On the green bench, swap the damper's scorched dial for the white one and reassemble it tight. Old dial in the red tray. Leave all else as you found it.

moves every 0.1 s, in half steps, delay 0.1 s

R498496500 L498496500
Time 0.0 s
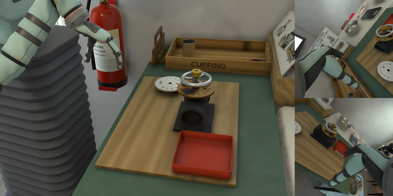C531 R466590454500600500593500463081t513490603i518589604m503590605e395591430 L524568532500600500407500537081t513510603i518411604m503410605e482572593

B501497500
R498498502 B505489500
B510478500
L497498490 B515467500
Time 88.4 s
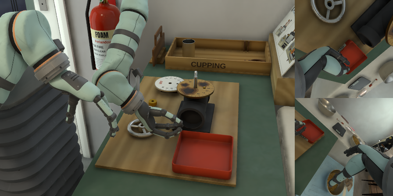C531 R469591382500600500593500463081t513490603i518589604m503590605e398591358 L512623426598509481508400498007t511471603i520452606m503450605e487549484

L443486572497492482500t501504501
L460486585497490484500
L481492596499490486500t501500501i499499499
L504496600499490488500
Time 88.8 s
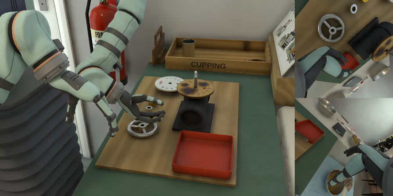C531 R469590382500600500593500463081t513490603i518589604m503590605e398591358 L503620443599497486497400500020t512477604i519445606m503445605e489550489

L519498595499490490500
L526498582499492492500
L523498564500494494500e509490539
L515500545
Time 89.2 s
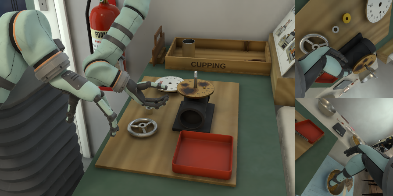C531 R469590382500600500593500463081t513490603i518589604m503590605e398591358 L507620463599491492491400501020t512477604i518445605m503445605e492550502

L508498527500496498500
L503498514
hold
hold
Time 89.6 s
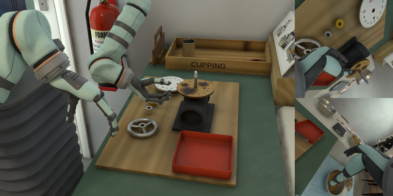C531 R469590382500600500593500463081t513490603i518589604m503590605e398591358 L509620468599489494489401501020t512477604i518445605m503445605e493549506

hold
L498496500
hold
L498496498
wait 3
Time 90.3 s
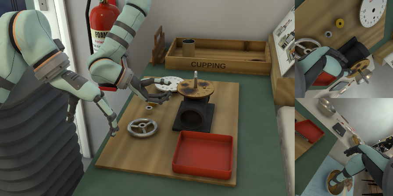C531 R469590382500600500593500463081t513490603i518589604m503590605e398591358 L509620467599489494489401501020t512477604i518445605m503445605e493549506

L504498502
L512498501
L520498498
L526498498
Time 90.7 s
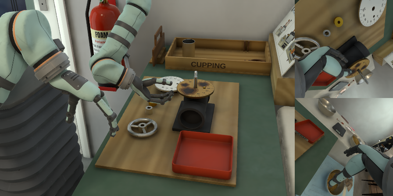C531 R469590382500600500593500463081t513490603i518589604m503590605e398591358 L511620467599489494489401501020t512477604i518445605m503445605e493548506

L522498500
L514498501
L506498502
L500496502
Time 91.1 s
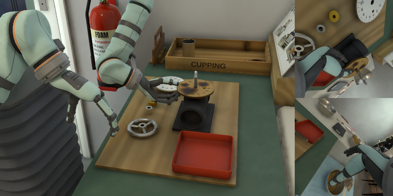C531 R469590382500600500593500463081t513490603i518589604m503590605e398591358 L515621467599489494489401501020t512477604i518445605m503445605e494547506

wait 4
L498498502
hold
hold
Lt500497500i500502500m501502500
Lt500495500i500504500m501504500
L498498500m500504500
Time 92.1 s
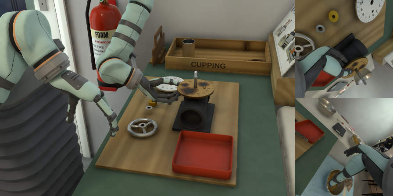C531 R469590382500600500593500463081t513490603i518589604m503590605e398591358 L515621467599489494489401501018t512476604i518445605m503445605e494546507

Lt500495500i500504500m500504500
Lt500496500i500504500m500504500
Lt500496500i500504500m500504500
Lt500496500i500505500m500504500
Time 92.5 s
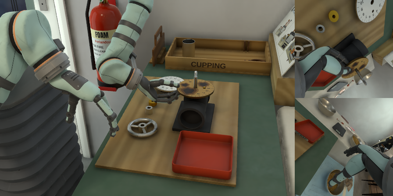C531 R469590382500600500593500463081t513490603i518589604m503590605e398591358 L515621467599489494489401501007t513470604i518450605m504450605e494547506

Lt500495500i500505500m500505500
Lt500501500i500505500m500505500
Lt501495498i499503499m500501499
Lt502483493i499509495m500504497
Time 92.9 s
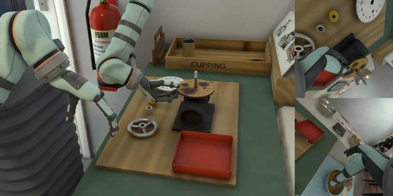C531 R469590382500600500593500463081t513490603i518589604m503590605e398591358 L515621467599489494489401501003t513470605i518455606m503455606e494547506

Lt503472487i498514492m500506496
Lt504471485i498517491m501508495
Lm501508496
L498498502t504473486
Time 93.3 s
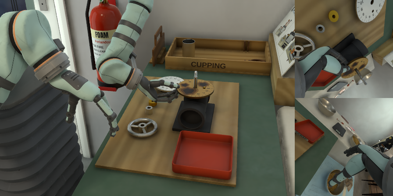C531 R469590382500600500593500463081t513490603i518589604m503590605e398591358 L515621467599489494489401501000t513467604i518455605m504454604e494546506

hold
hold
L498494502500500496500
L500488502500500494500
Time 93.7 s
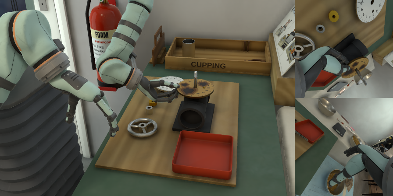C531 R469590382500600500593500463081t513490603i518589604m503590605e398591358 L515620467599488494488401501000t513467604i520455605m504454605e494547507

L500482500500500494500
L498480500
L498482502
L498484502500500498500
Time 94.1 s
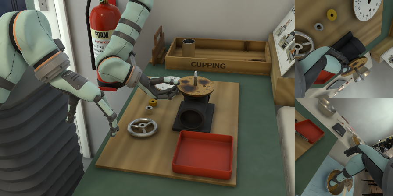C531 R469590382500600500593500463081t513490603i518589604m503590605e398591358 L516617467599486494486401501000t513467604i520455605m504454605e494545507

hold
L500494500500500498500
hold
hold
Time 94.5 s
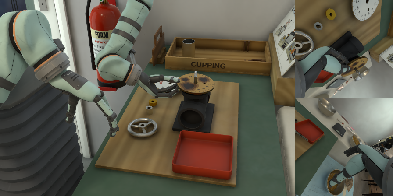C531 R469590382500600500593500463081t513490603i518589604m503590605e398591358 L516616467599485494485401501000t513467604i520455605m504454605e494545508

L498488500500500496500e502490494
L498478500e502488496
L498470502500500496500e502484504
L498468502
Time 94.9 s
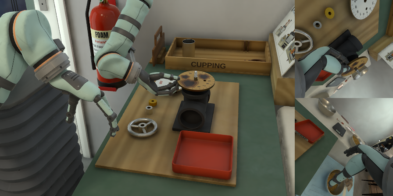C531 R469591382500600500593500463081t513490603i518589604m503590605e398591358 L516613467598483494483401501000t513467604i520455605m504454605e494542507

L498466502
L498466502
L498462500
L498460498
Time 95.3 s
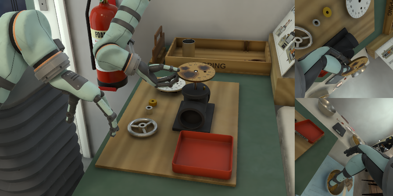C531 R469590382500600500593500463081t513490603i518589604m503590605e398591358 L516606467598483494483401501000t513467604i520455605m504454605e495539509

L499460486
L502460470500502500500
L500474446500506500500
L502488424500510500500
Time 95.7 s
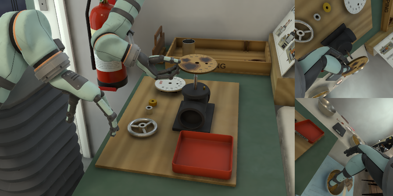C531 R469590382500600500593500463081t513490603i518589604m503590605e398591358 L516598462598484492484401501000t513467604i520455605m504454605e495533509

L503498408502512502500e491498436
L502502400500514502500e487502431
L502516400500514506500
L501536406503514510500
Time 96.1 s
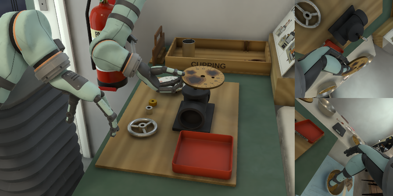C531 R469591382500600500593500463081t513490603i518589604m503590605e398591358 L517599441598485484485401502000t513467604i520455605m504454605e493533495

L500558424503510518500
L500576444504504528500t504472485i497516492m500509495
L499576466504502528500
L500568480504502522500
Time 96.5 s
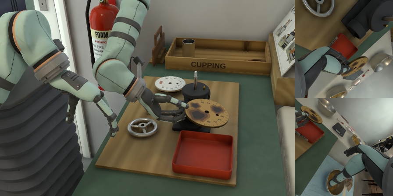C531 R469591382500600500593500463081t513490603i518589604m503590605e398591358 L518614424598501479501400499000t513467604i518455605m504454604e489541484

L499550490503500516500
L498528496503500510500
L498510500
hold
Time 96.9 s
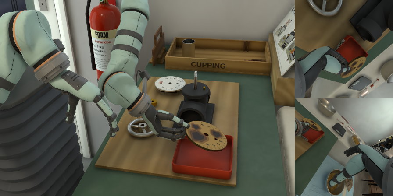C531 R469591382500600500593500463081t513490603i518589604m503590605e397591358 L518624422597512479511401497000t513467604i516455605m504455604e487548481

L498498502
hold
L498498502498500502500t504474487m500508497
L500502502500500506500t503476488i500515493m500507497
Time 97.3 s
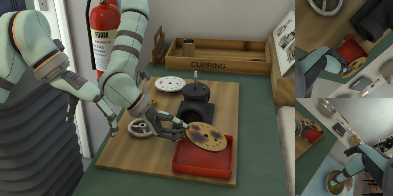C531 R469591382500600500593500463081t513490603i518589604m503590605e397591358 L518625422597512479512401497000t513467604i516455605m504455604e486548481

L502510504503500510500t503478489i500513494m500506497
L504520504503500518500t503479490
L506526504506500524500t503480491i499512495
L506520504506500522500m499505498
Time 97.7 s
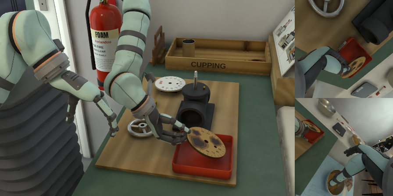C531 R469591382500600500593500463081t513490603i518589604m503590605e397591358 L519629422595523480523403495000t513467604i516455605m504455604e487549482

L504510504503500518500t502481492i501512495
L502504502501500514500
L500500502503502514500i500512495
L500500504503502514500
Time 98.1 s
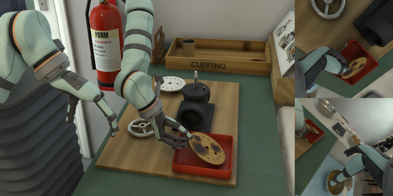C531 R469591382500600500593500463081t513490603i518589604m503590605e397591358 L520633422590538480537407491000t513467604i518454605m503454605e487549483

L500498502503500514500
L500498502503498514500
L500500502503500514500e500498496
L500500502501500512500
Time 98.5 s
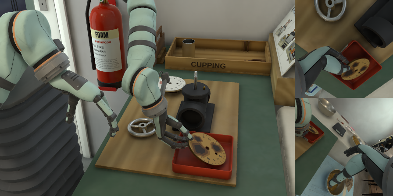C531 R469591382500600500593500463081t513490603i518589604m503590605e397591358 L520633422586547481546412489000t513467604i519454605m503454605e487549484

L500498500501500510500t501483492i497511495
hold
L498496502500500502500
hold
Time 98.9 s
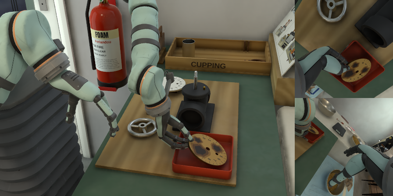C531 R469591382500600500593500463081t513490603i518589604m503590605e398591358 L520634422583552482551415489000t512466604i517454605m503454605e487549483

hold
Lt502484494i501512495
hold
L500496502500500502500t501492497i500506497m501503498
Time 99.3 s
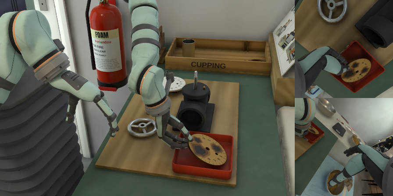C531 R469591382500600500593500463081t513490603i518589604m503590605e398591358 L520634422583552482551415489000t512466604i518454605m503454605e487549483

L502492502503500508500t500500499i499500500m500501500
L504490502503500514500t500501500i498499500m500499500
L506490500503500520500t500501500i499498500m500498500
L506490500506500524500t500502500i499498500m500498500
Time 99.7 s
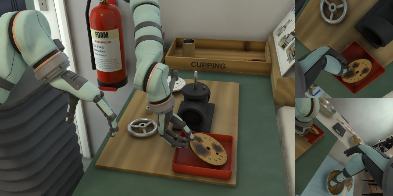C531 R469591382500600500593500463081t513490603i518589604m503590605e398591358 L521633422579559483558419487003t512468604i517452605m503452606e487549484

L506492502506500526500t500502500i499497500m500497500
L508494501506500528500t500509500i500491499m500491499
L510494499506500530500t500514500i500485499m500487499
L508496499506500528500t500517501i501481499m500485500
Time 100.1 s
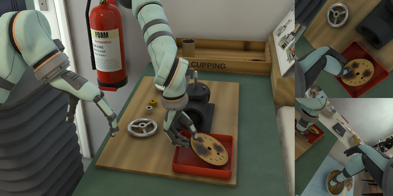C531 R469590382500600500593500463081t513490603i518589604m503590605e398591358 L522633422562577486575436483019t512475604i516443605m503443605e485553480

L508496499504500522500i502485499m501490500
L504494500503500514500i501495500m501493500
L496496504503500508500i501502501
L492496507500500504500m500499500
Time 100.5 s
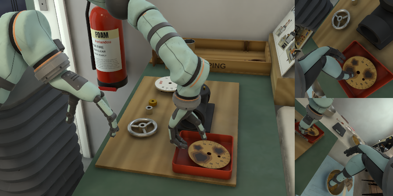C531 R469591382500600500593500463081t513490603i518589604m503590605e398591358 L523633421552585489582447481043t512487605i518430604m503433605e480556474

L490492505m500501500
L492492505
hold
Lm500501500
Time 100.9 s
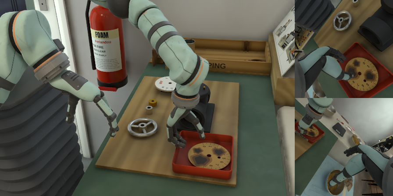C531 R469590382500600500593500463081t513490603i518589604m503590605e398591358 L522632421551585488583448481042t512488605i518433605m504433605e481556475

hold
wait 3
L496496506
hold
L498496504
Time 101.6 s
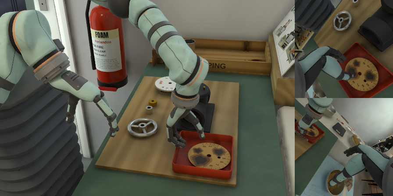C531 R469591382500600500593500463081t513490603i518589604m503590605e398591358 L522632422551585488583448481042t512488605i518434605m504434605e481556475

hold
hold
L492486503500500496500t500497500i500503500m500503500
L482478505499500492500t500492500i500509500m500508500
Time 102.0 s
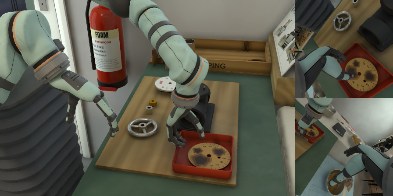C531 R469591382500600500593500463081t513490603i518589604m503590605e398591358 L522632422551585488583447481041t512488605i518434605m504434605e481556475

L465474515497498490500t501497500i500504500m500503500e536460545
L448470522497494486500t501493499i500504500m500502500
L426480536499490486500t500498500i500503500m500502500
L411490545499488486500t500495500i500506500m500505500
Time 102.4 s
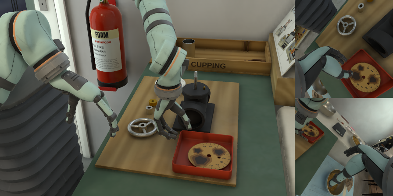C531 R469591382500600500593500463081t513490603i518589604m503590605e398591358 L513626425560579489578439485030t513481605i518440606m504438605e488547485

L406494553497486486500t500496500
L410496561497486488500t500498500i500501500m500502500
L425500574499486488500t500492498i500506498m500502499
L445502590499486490500t500499500i500501500m500502500
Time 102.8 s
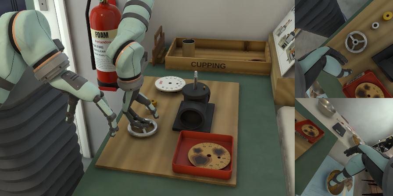C531 R469590382500600500593500463081t513490603i518589604m503590605e398591358 L494626438569572494572431493022t513478605i518444605m504443605e493538494

L465502601500488494500t500496499i500504499
L484502606502488498500t501491497i499506498m500503499
L498504608502490500500t500502500i500498500m500501500
L504504610502492500500i500496501
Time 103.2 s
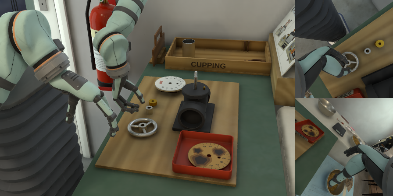C531 R469590382500600500593500463081t513490603i518589604m503590605e398591358 L488627463572569500569428501010t513470603i517450604m504446604e495534512

L506504608502492500500t499506502
L508504606502492500500
L508504608502492498500
L506504606500492498500
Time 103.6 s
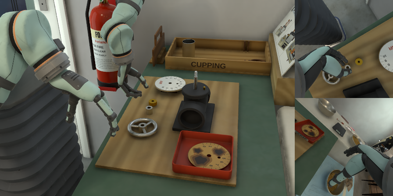C531 R469590382500600500593500463081t513490603i518589604m503590605e398591358 L490628484573569504569427504019t513476604i518445605m504445605e494533528

L506508600500492500500
L507516592502492500500
L507532572
L506544550
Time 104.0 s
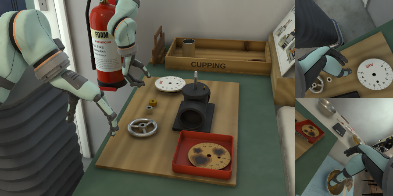C531 R469590382500600500593500463081t513490603i518589604m503590605e398591358 L491631506572569508568427508019t513476605i518445605m504445605e487531548

L504536530
L501522516
L500510506
hold
